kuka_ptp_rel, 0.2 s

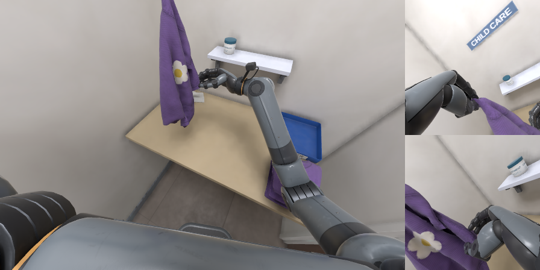R joints 34 13 -17 103 67 -55 53, 606 81 341, -24 95 -21, 97 25 1, 29, tips 17 26 122, 26 70 124, 6 73 124, -15 74 121. L joints 113 91 -74 123 73 -67 62, 572 178 600, 46 -3 -89, -88 8 -46, 0, tips 16 -39 124, 24 -55 125, 6 -51 126, -13 -48 121. Torso joints 684. Base. Head 8 52. Camera 125 10 632, 61 9 -79, 14 -99 0

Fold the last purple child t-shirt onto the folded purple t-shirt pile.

R: PTP_REL {A1 0.05, A2 -0.68, A3 -1.06, A4 -0.49, A5 -0.96, A6 0.92, A7 0.17}
R: GRIP(37.8)
R: SET_thumb({thumb_x -1.7, thumb_y -14.3, thumb_z 3.3})
R: SET_index({index_x 0.8, index_y 8.7, index_z 1.5})
R: SET_middle({middle_x 0.0, middle_y 4.8, middle_z 1.7})
